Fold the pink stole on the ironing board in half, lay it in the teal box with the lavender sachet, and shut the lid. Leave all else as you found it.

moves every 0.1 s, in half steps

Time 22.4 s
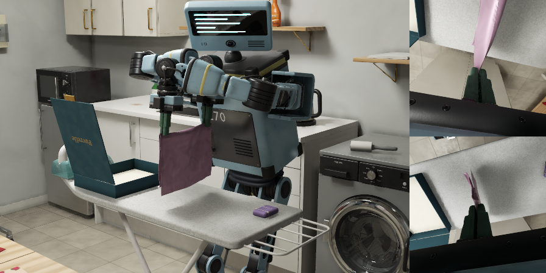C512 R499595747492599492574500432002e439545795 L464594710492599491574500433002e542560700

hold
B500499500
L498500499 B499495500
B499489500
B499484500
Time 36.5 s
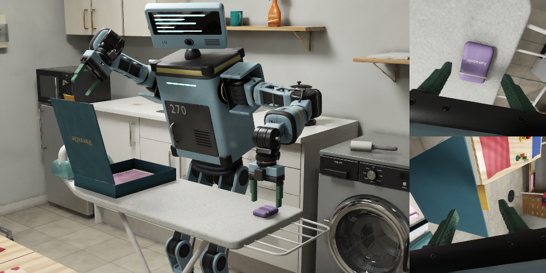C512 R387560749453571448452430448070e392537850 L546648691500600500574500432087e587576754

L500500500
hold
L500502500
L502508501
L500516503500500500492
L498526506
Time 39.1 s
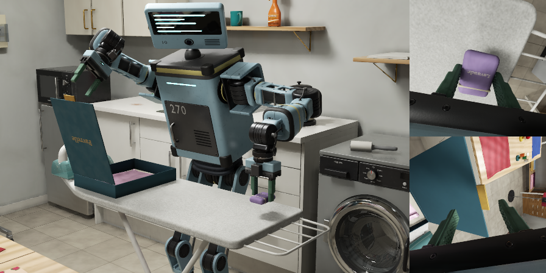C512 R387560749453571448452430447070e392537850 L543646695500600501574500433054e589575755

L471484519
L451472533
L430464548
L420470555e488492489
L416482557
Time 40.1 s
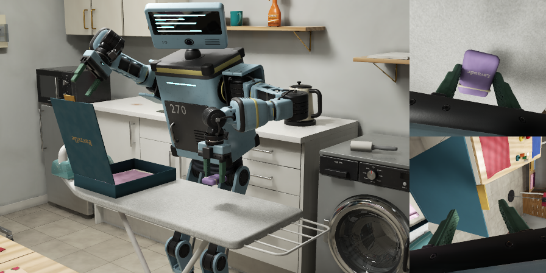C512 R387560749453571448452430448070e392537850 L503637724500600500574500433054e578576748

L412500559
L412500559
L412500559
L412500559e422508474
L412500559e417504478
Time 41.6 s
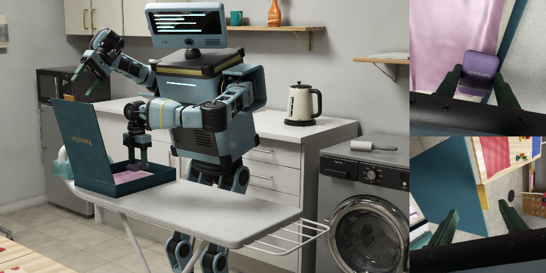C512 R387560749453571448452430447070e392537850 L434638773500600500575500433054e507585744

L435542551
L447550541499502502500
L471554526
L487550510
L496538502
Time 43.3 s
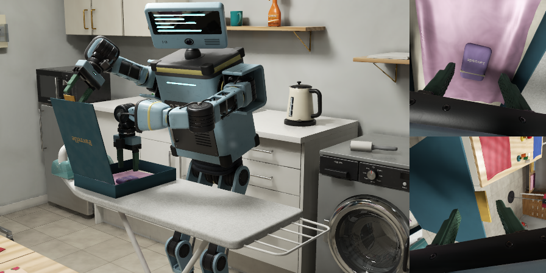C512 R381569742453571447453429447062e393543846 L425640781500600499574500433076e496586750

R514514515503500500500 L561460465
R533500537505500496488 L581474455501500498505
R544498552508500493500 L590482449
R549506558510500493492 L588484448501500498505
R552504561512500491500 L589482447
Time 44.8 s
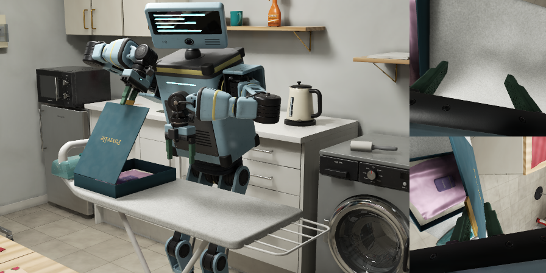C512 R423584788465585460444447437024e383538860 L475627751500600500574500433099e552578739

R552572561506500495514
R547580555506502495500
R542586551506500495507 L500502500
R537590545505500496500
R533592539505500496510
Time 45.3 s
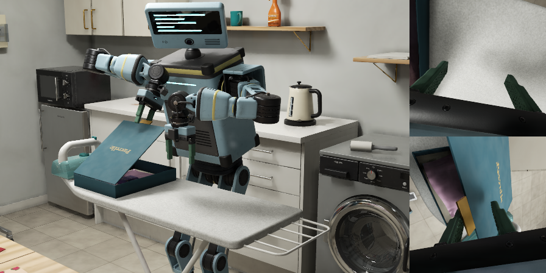C512 R436606803468588464441452435046e384546854 L475627751500600500574500433099e552578739

R528596533505500496500
R523598527505500496510
R517596517e513552472
R513590512502500497509
R507578508
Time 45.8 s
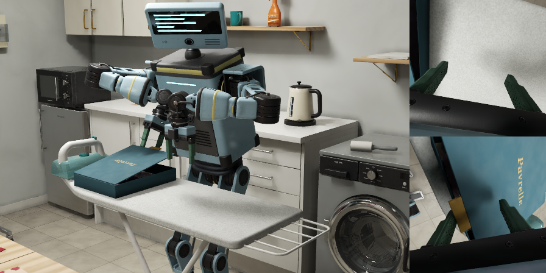C512 R442632809471590467440456433075e386560846 L475627751500600500574500433099e552578739

R500564503502500497506
R497550498
R498540496
R498526496
R498516499
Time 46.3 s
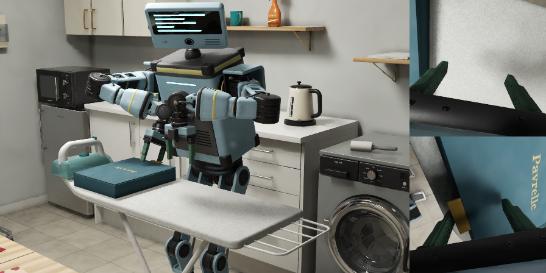C512 R442646809472591468439457433081e387570845 L475627751500600500574500433099e552578739

R500508500
R500504500500500500503
hold
hold
hold
hold
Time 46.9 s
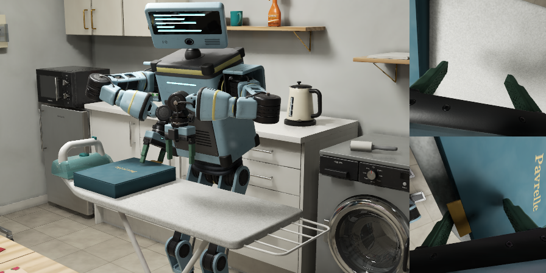C512 R441647809472590468440457433084e387570845 L475627751500600500574500433099e552578739

R505486506500500500506
R509470514503500500514
R506452519505500496500
R496436519508500493500e481454523
R475422517515500486500
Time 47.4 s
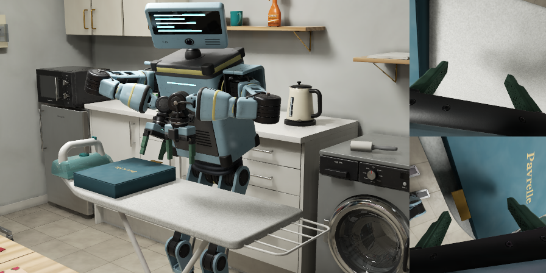C512 R442637812474592471438461431098e385564847 L475627751500600500574500433099e552578739

R459418512520500483500
R458430509519500484500
R471452506514500488503
R486474502508500493500
hold
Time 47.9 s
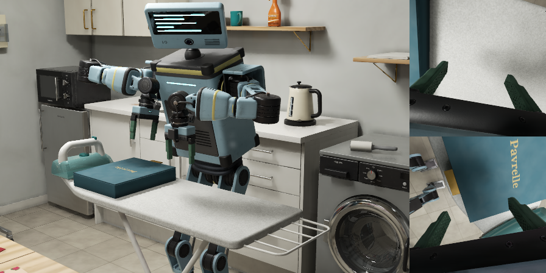C512 R434621815487598484435479427101e375556861 L475627751500600500574500433099e552578739

hold
hold
hold
hold
hold
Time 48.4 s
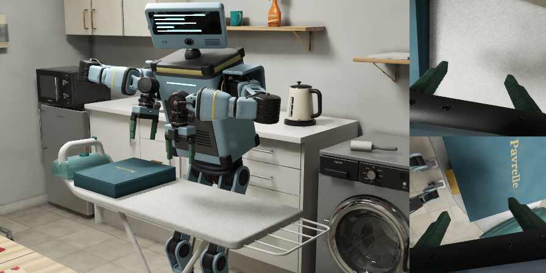C512 R434621815486598485435479427101e375556861 L475627751500600500574500433099e552578739

hold
hold
hold
hold
hold
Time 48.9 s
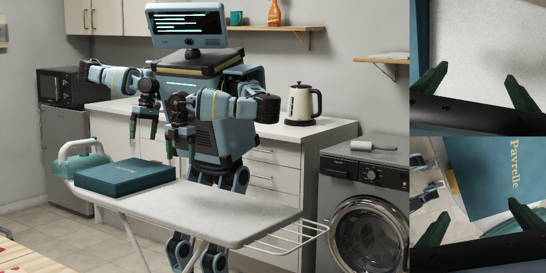C512 R434621815486598485435479427101e375556861 L475627751500600500574500433099e552578739

done
